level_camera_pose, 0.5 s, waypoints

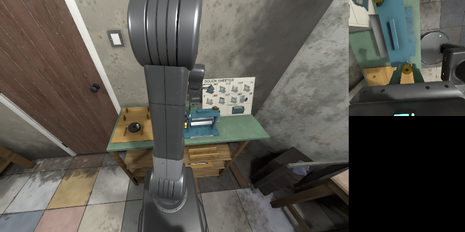R 99 456 521, -1 100 0, 7 0 -100, 28. Base. Head -5 44. Camera 684, 0 70 71, 100 0 0
R525614380499600500507500400028 B500500500 E500500

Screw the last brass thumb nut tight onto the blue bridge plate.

R525617380499600500506500400000
